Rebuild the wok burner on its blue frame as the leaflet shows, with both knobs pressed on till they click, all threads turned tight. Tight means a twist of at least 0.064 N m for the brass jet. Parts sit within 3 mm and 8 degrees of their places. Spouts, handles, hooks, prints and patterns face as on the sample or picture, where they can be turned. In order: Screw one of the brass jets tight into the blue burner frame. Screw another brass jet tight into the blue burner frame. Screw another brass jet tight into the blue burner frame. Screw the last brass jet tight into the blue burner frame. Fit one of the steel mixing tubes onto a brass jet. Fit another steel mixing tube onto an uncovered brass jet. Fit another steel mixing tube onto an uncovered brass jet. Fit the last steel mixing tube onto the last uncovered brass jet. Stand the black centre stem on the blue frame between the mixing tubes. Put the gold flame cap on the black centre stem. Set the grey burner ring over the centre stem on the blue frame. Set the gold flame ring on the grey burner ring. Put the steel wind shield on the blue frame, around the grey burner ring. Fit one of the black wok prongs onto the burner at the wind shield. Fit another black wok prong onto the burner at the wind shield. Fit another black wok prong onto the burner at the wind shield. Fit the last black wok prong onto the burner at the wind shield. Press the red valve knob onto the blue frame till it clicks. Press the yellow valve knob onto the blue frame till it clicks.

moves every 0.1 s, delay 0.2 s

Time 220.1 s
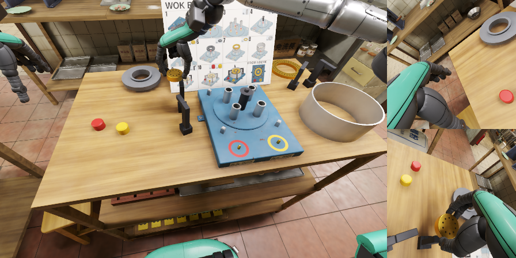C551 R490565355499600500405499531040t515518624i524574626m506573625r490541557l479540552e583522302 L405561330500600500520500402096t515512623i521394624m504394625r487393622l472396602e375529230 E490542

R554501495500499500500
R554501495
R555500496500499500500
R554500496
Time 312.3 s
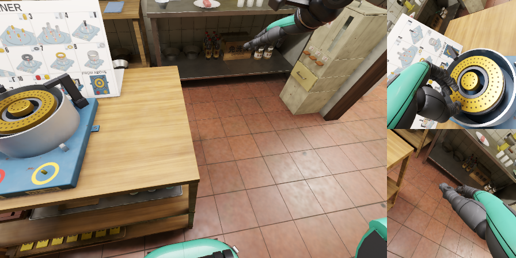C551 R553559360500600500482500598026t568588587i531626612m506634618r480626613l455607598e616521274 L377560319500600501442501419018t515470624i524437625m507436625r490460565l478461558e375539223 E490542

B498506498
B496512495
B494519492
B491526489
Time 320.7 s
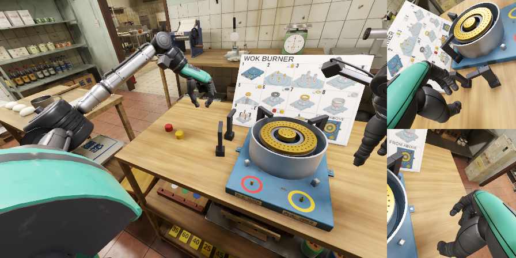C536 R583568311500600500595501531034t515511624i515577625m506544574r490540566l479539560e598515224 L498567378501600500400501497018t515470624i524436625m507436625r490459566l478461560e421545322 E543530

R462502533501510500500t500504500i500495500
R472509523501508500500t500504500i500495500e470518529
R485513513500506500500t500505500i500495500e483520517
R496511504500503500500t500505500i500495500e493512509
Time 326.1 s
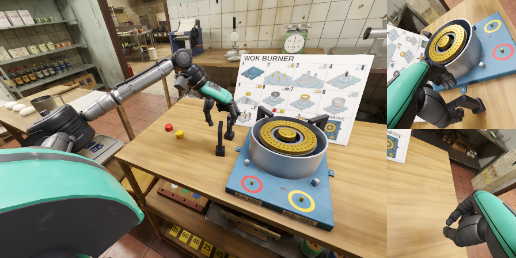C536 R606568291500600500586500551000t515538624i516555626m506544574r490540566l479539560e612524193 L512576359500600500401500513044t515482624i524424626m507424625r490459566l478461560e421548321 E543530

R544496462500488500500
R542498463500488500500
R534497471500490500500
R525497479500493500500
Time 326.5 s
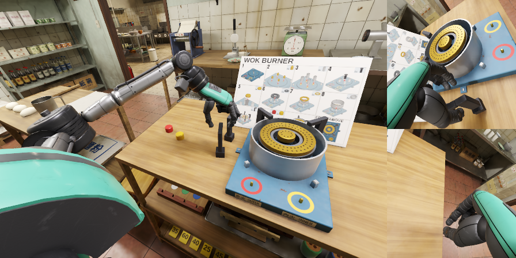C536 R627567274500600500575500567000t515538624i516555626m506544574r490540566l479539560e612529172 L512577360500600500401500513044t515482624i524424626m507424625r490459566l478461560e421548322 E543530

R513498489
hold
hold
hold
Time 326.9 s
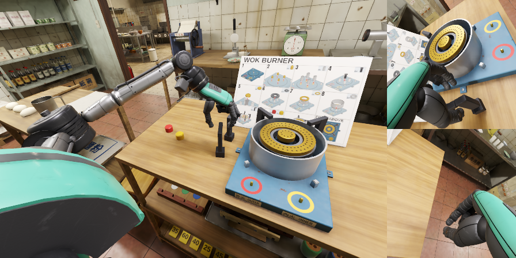C536 R637566264500600500567500574000t515538624i516555626m506544574r490540566l479539560e609531162 L512577360500600500401500513044t515482624i524424626m507424625r490459566l478461560e421548322 E543530

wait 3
L500500500
hold
hold
L500507500500501500500t500494500i500505500m500505500
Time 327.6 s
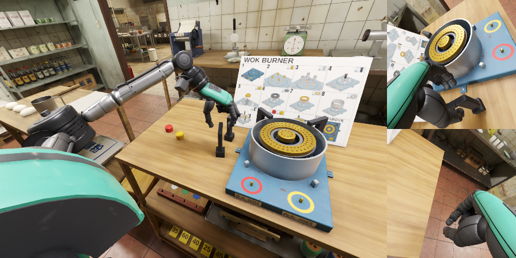C536 R637566264500600500567500574000t515538624i516555626m506544574r490540566l479539560e610531162 L512577360500600500401500513044t515482624i524424626m507424625r490459566l478461560e421548322 E543530

L500514500500502500500
L500517500i500506500m500505500
L500516500t500496500i500506500m500505500
L499516500t500497500i500506500m500505500
L500514500t500497500i500506500m500505500
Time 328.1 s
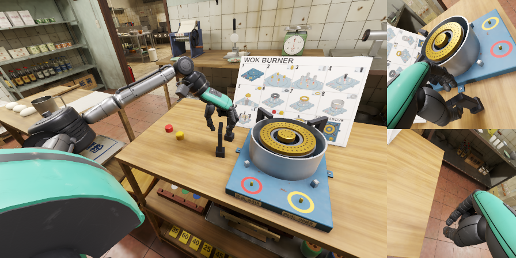C536 R637566264500600500567500574000t515538624i516555626m506544574r490540566l479539560e610531162 L512582360500600500401500515033t515477624i524429626m507428625r490459566l478461560e421549321 E543530

L500508500t500496500i500506500m500505500
L500503500i500506500m500505500
Lt500496500i500506500m500505500
Lt500496500i500506500m500505500
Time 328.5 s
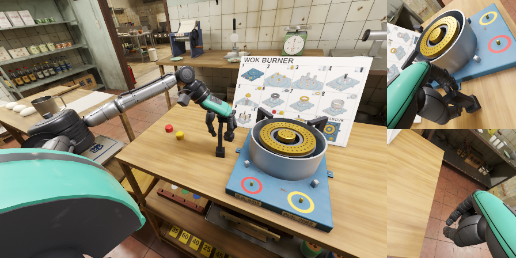C536 R637566264500600500567500574000t515538624i516555626m506544574r490540566l479539560e610531162 L512587360500600500401500515024t515474624i524436626m507434625r490459566l478461560e420550321 E543530

Lt500496500i500506500m500505500
Lt499496500i500501499m500505500
Lt499500500m500505500
Lt500495499i499506499m500502499
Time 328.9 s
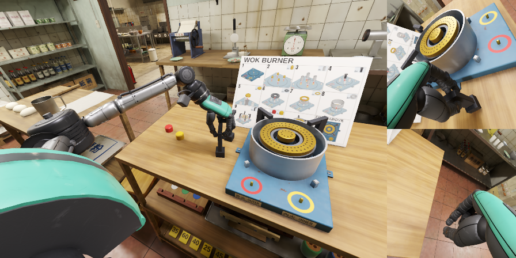C536 R637566264500600500567500574000t515538624i516555626m506544574r490540566l479539560e609531162 L512587360500600500401500515012t516469624i524443626m507441625r490459566l478461560e420550321 E543530

Lt501485495i498511497m499506496r500500498l501500498
Lt502476491i497514495m499510494r500500497
Lt503473489i497514494m499511494r500500497l501500497
L500493500500499500500t503474490r500500497
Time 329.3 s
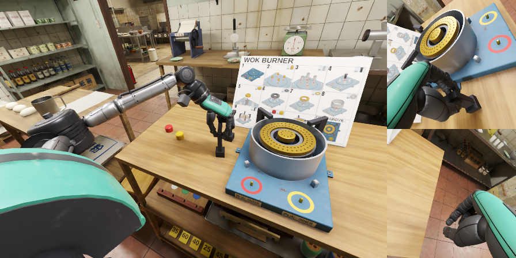C536 R637566264500600500567500574000t515538624i516555626m506544574r490540566l479539560e609531162 L512587360500600500401500515010t515469625i524444626m507443625r490459565l478461559e420550321 E543530

L500480500500498500500r500500497l501500498
L500463500500496499500t504475490r500500497l500500498
L500447499500494499500m499512494r500500497l500500498
L505441495500493499500
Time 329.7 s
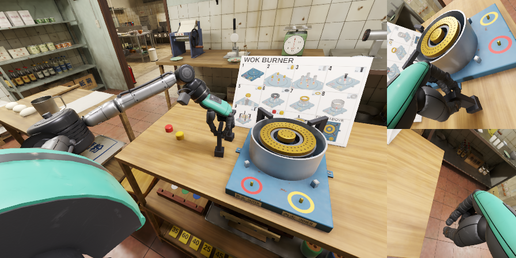C536 R637566264500600500567500574000t515538624i516555626m506544574r490540566l479539560e609531162 L512585360500600500401500514008t514468624i525445626m507443625r490460561l479461556e420549321 E543530

L513442489500493500500r500499497l500499498
L524452481500494500500
L534463475500494500500
L542474469500493499500t505475490i495514494r499499499l500499499
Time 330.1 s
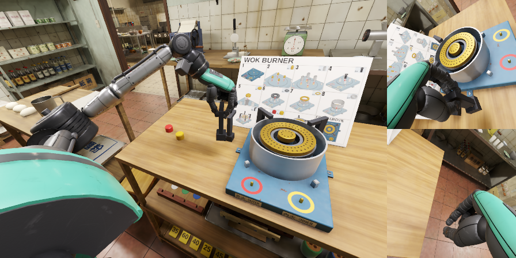C536 R638566264500600500567500574000t515538624i516555626m506544574r490540566l479539560e610531162 L514566359501600500400501506008t515467624i525445626m507443625r490460559l479461554e424547323 E543530

R500500499 L545482466500493499500
L546486465500493499500
L546488465500493499500r500499499l500499499e540496510
Re500499499 L546487465500493499500
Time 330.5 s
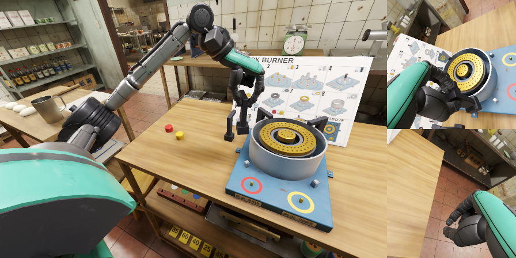C536 R637566264500600500567500574000t515538624i516555626m506544574r490540566l479539560e609531162 L530552347502600500400502495008t515467624i524445626m507443625r490458557l478459552e437548328 E543530

L546488465500494499500
L546488464501494499500
L545493464500493499500
L542503467500493499500
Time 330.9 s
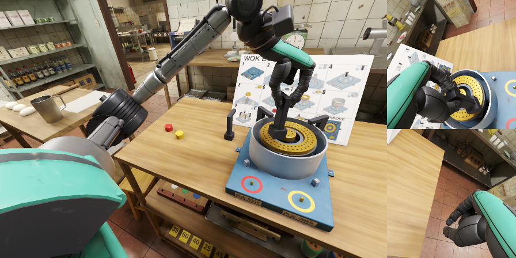C536 R637565264500600500567500574000t515538624i516555626m506544574r490540566l479539560e609530162 L549547333502600500401502486008t515467624i524445626m507443625r490457556l478458551e454545331 E543530

L537520472500493499500
L526538480500493499500
L513548490500493499500
L503547497501494499500
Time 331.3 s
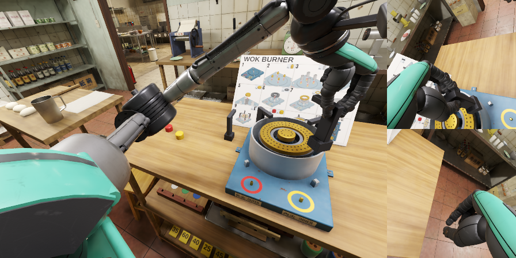C536 R637566264500600500567500574000t515538624i516555626m506544574r490540566l479539560e609530162 L565548322502600500402503478008t515467624i524445626m507444625r490457556l478458551e471545331 E543530

L499538500501496499500
L499523499500497499500
L500509499
L500501499
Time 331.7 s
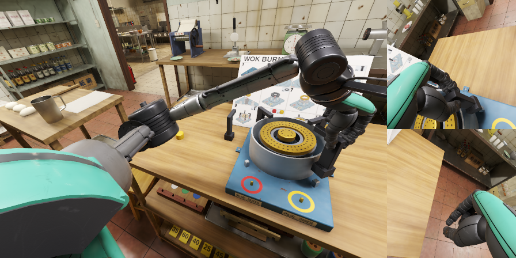C536 R637565264500600500567500574000t515538624i516555626m506544574r490540566l479539560e609530162 L571568318503600501405504469008t515467624i524445626m507444625r490457556l478458551e470553329 E543530

hold
hold
hold
hold
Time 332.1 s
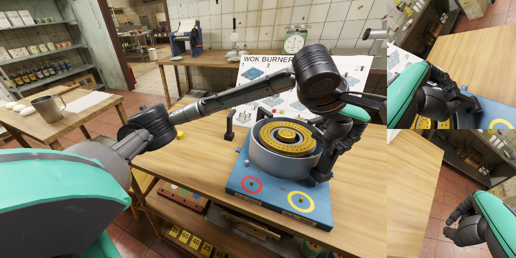C536 R637565264500600500567500574000t515538624i516555626m506544574r490540566l479539560e609530162 L571571318504600501406504467008t515467624i524445626m507444625r490457556l478458551e469555329 E543530

L499497500
hold
hold
hold
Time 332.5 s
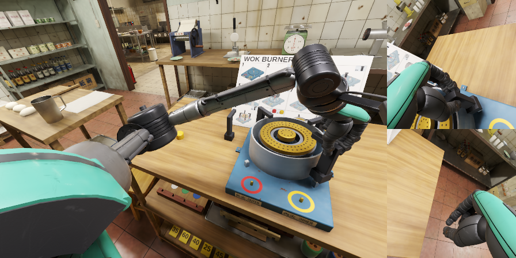C536 R637566264500600500567500574000t515538624i516555626m506544574r490540566l479539560e609530162 L571571318504600501405504468008t515467624i524445626m507444625r490457556l478458551e469555329 E543530

L499501498501499501500
L499504497501499502500
L500506497501499502500
L500507499
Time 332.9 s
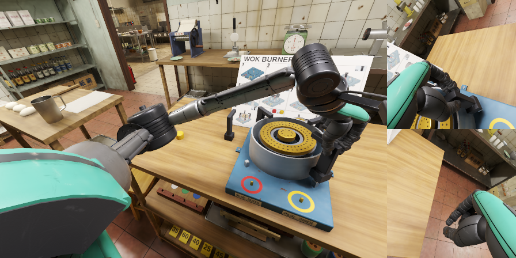C536 R637565264500600500567500574000t515538624i516555626m506544574r490540566l479539560e609530162 L570571318503600501406504467008t515467624i524445626m507444625r490457556l478458551e469555329 E543530

L499508499
L499509499
L500509499
L500508500
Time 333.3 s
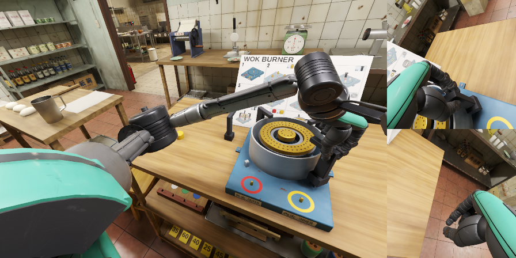C536 R637566264500600500567500574000t515538624i516555626m506544574r490540566l479539560e609530162 L570575317502600502406502466008t515467624i524445626m507444625r490457556l478458551e469556329 E543530

L499506500
L499504500
hold
hold
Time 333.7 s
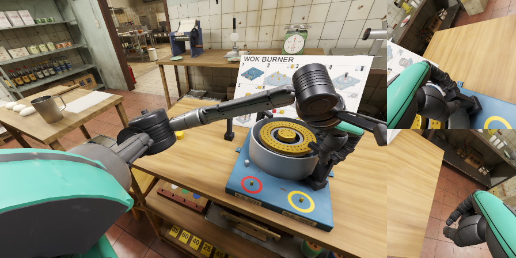C536 R637566264500600500567500574000t515538624i516555626m506544574r490540566l479539560e609530162 L570579317502600502406502466008t515467624i524445626m507444625r490457556l478458551e468558328 E543530

hold
L500501500t503481493i498512495m499508496
Lt501494499i499504499m499503499
Lt500501500i500499500m500499500
L499499500t500501500m500499500
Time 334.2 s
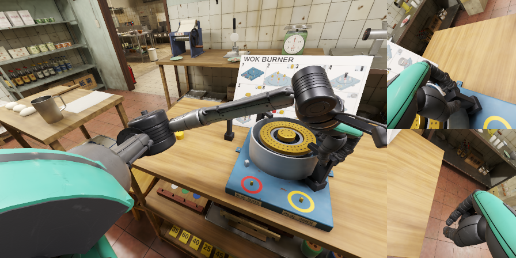C536 R637566264500600500567500574000t515538624i516555626m506544574r490540566l479539560e609530162 L570580317502600502406502466008t516467624i524444626m507443625r490457556l478458551e468558328 E543530

L499488500500503500500t500501500i500498500m500498500
L497477503500507500500t500502500i499498500m500498500e500487504
L489471515500511500500t500505499i500493499m500494499r500501502l500501501
L479475529500514501500t500510500i500487499m500489500r500503503l500500503
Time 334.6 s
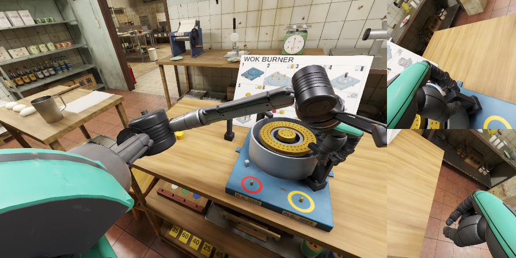C536 R637566264500600500567500574000t515538624i516555626m506544574r490540566l479539560e609530162 L570579317502600502406502467013t515469624i524442626m507441626r490457556l478458551e468558329 E543530

L471484540499515501500t500514500i500484499m500485500r500502506l500501504
L467494545499515500500t500509500r500501504l501502506
L466500547499515500500t500504500
L467500547500515500500r500500502l500500502
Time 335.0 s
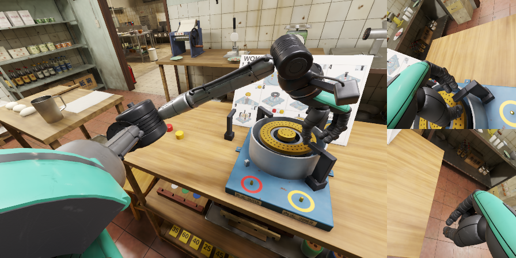C536 R637565264500600500567500574000t515538624i516555626m506544574r490540566l479539560e609530162 L563568327501600502401501485035t515479624i524429625m507430625r490460559l478458554e461552331 E543530

L467500547500515501500r500500502l500500502
L466500547500515501500r500500502
L466500547500516501500r500500502
L467500547500516501500r500500502l501501501
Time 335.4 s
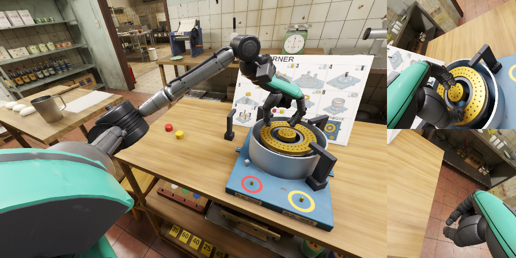C536 R637565264500600500567500574000t515538624i516555626m506544574r490540566l479539560e609530162 L549568346501600501400501505044t515483624i524424625m507424625r490460563l478460558e450552330 E543530

L467500546500516501500r500500502e504491502
L468501546501515501500
L468505544501515501500
L472511539501514501500
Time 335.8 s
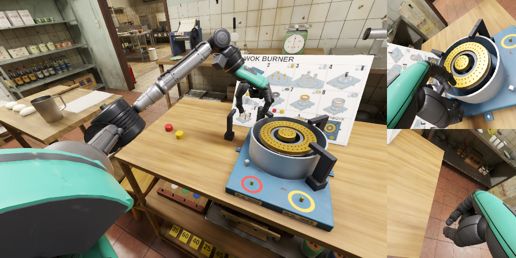C536 R637565264500600500567500574000t515538624i516555626m506544574r490540566l479539560e609530162 L537568362501600500403501524044t515483624i524424625m507424625r490460565l479461560e449550330 E543530

L482519526500512501500
L492522512501509501500
L498516503
hold
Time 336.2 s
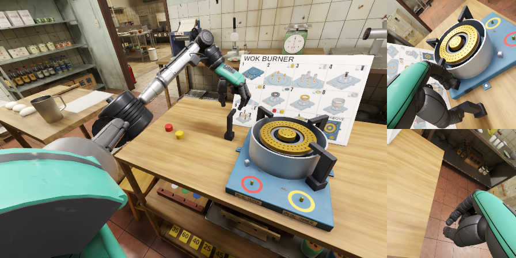C536 R637565264500600500567500574000t515538624i516555626m506544574r490540566l479539560e609530162 L524572379500600499411501545044t515483624i524424625m507424625r490460566l479461560e455547331 E543530

L500500500500500500500
hold
hold
hold
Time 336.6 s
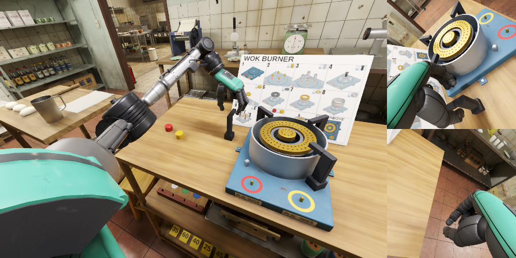C536 R637565264500600500567500574000t515538624i516555626m506544574r490540566l479539560e609530162 L523577380500600500413500549044t515483624i524424625m507424625r490460566l479461560e456548331 E543530

hold
L499506500t500497500i500502500m499503500
L499513501500499500500t500495500i500504500m499505500
L499517501t500495500i500504500m500505500
L500516500t500496500i500504500m500505500
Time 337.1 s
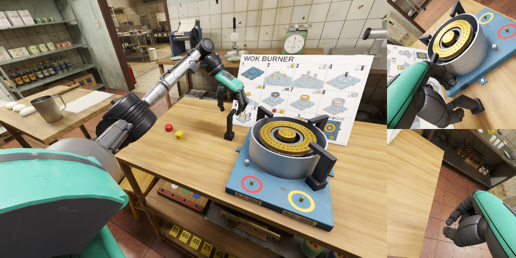C536 R637565264500600500567500574000t515538624i516555626m506544574r490540566l479539560e609530162 L523578381500600500413500549042t515482624i524425625m506426625r490460566l479461560e456548331 E543530

L500515500t500496500i500504500m500505500
L500513500t500496500i500504500m500505500
L500508499t500496500i500504500m500505500
L500503499t500496500i500504500m500505500
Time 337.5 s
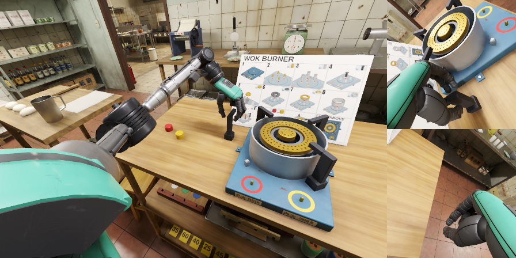C536 R637565264500600500567500574000t515538624i516555626m506544574r490540566l479539560e609530162 L523585381500600500412500548030t515476624i524430625m506432625r490460566l479461560e456551331 E543530

Lt500496500i500504500m500505500
Lt500496500i500504500m500505500
Lt500495500i500504500m500505500
Lt500496500i500504500m500505500
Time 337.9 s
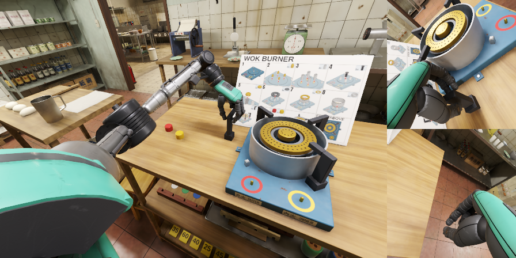C536 R637565264500600500567500574000t515538624i516555626m506544574r490540566l479539560e609530162 L523586381500600500412500548020t515472624i524435625m506439625r490460566l479461560e455552331 E543530

Lt500495500i500504500m500500499
Lt499500500i500504500
Li500504500m500500499
Lt500497499i499500500
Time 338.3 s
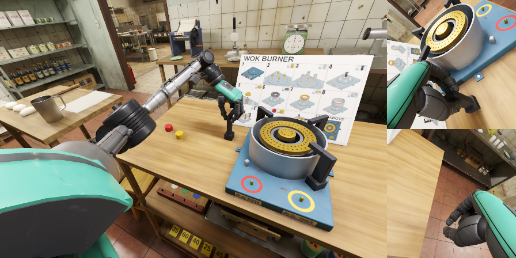C536 R637565264500600500567500574000t515538624i516555626m506544574r490540566l479539560e609530162 L523586381500600500412500548012t515468625i524440625m506440626r490460566l479461560e455552331 E543530

Lt501488496i499504498m500506498r500500499l500500498
Lt502479493i498508497m499510496r500500497
Lt503474490i498512495m499512494l501500497
Lr500500497
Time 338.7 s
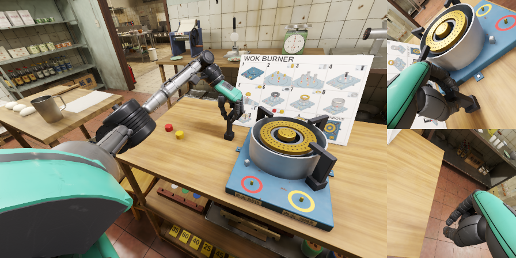C536 R637565264500600500567500574000t515538624i516555626m506544574r490540566l479539560e609530162 L523586381499600500412500548011t515467624i523441625m506441625r490460566l479461560e455552331 E543530

Lt502476491r500500497l501499497
L500494498500501500500r500500497
L499485495500505499500r500500497l500500498
L496479484500509499500r500499497l500500498
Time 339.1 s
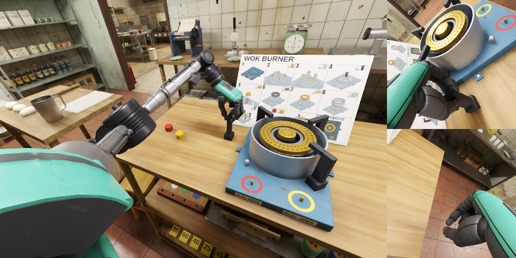C536 R637565264500600500567500574000t515538624i516555626m506544574r490540566l479539560e609530162 L523586381499600500412500548008t515465624i523442625m506442625r490460561l479461556e455552331 E543530

L492479468500512499500e478498499
L488482455500514500500r500499498l500499498
L487482450499515499500
L487483449499516499500
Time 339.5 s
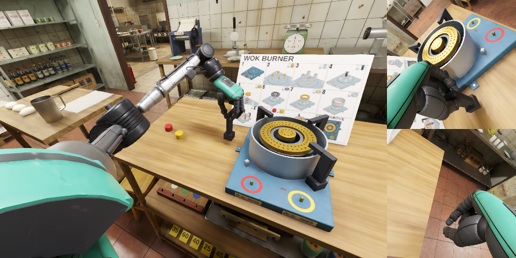C536 R637565264500600500567500574000t515538624i516555626m506544574r490540566l479539560e609530162 L521580372500600500419500559008t515465624i523442625m506441625r490459558l479460553e451551330 E543530

L487485449499516500500t501476490r500499499l500499499
L488485449499515500500
L488484449498515500500
L495484452498516500500r499499499l500499499
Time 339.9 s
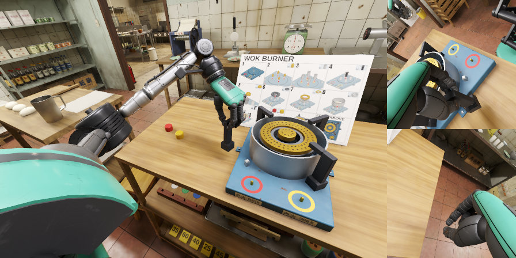C536 R637565264500600500567500574000t515538624i516555626m506544574r490540566l479539560e609530162 L517574352501600500434501575008t515465624i523442625m506441625r490459557l478459552e440552328 E543530

L507485459498516499500e509498503
L524488475499516499500
L537493497499515500500
L538500509499513500500e549498507
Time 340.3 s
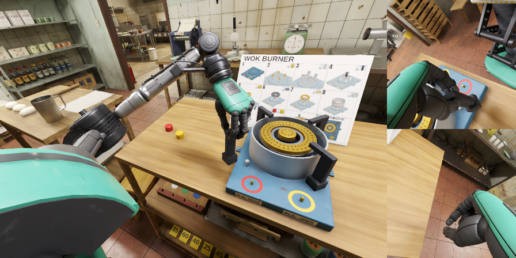C536 R637565264500600500567500574000t515538624i516555626m506544574r490540566l479539560e610530162 L517568334501600498452502588008t515465624i523442625m506441625r490458556l478458551e437552328 E543530

L527507509499510500500e532494504
L513508505500506499500e515496502
Le505499500
L500499500
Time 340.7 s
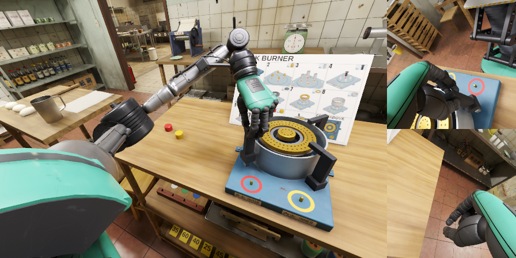C536 R637565264500600500567500574000t515538624i516555626m506544574r490540566l479539560e609530162 L529570336500600496467504594008t515465624i523442625m506441625r490458556l478458551e454551330 E543530

L500498499500500500500
hold
L500498500
hold
